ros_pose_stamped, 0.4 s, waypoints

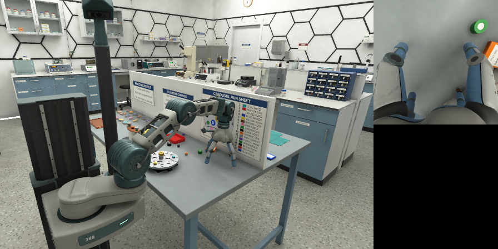R 96 658 884, 0 -5 -100, 1 100 -5, 160, tips 0 -93 157, 93 0 158, 0 94 157, -93 0 158. Base. Camera 762 -120 1407, -73 60 -33, 63 77 2
pose: {position: {x: 0.0959, y: 0.6579, z: 0.8842}, orientation: {x: -0.003, y: -1.000, z: 0.025, w: 0.001}}
gripper: {position: 0.1604}
thumb: {thumb_x: 0.0000, thumb_y: -0.0930, thumb_z: 0.1572}
index: {index_x: 0.0931, index_y: 0.0000, index_z: 0.1576}
middle: {middle_x: 0.0000, middle_y: 0.0935, middle_z: 0.1572}
ring: {ring_x: -0.0930, ring_y: 0.0000, ring_z: 0.1575}
base: {forward: 0.0000, left: 0.0000, turn_left: 0.000}

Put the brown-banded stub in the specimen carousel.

pose: {position: {x: 0.0872, y: 0.6499, z: 0.8841}, orientation: {x: -0.004, y: -1.000, z: 0.028, w: 0.001}}
thumb: {thumb_x: 0.0000, thumb_y: -0.0932, thumb_z: 0.1571}
index: {index_x: 0.0929, index_y: 0.0000, index_z: 0.1578}
middle: {middle_x: 0.0000, middle_y: 0.0921, middle_z: 0.1578}
ring: {ring_x: -0.0929, ring_y: 0.0000, ring_z: 0.1577}
base: {forward: -0.0001, left: 0.0000, turn_left: 0.000}
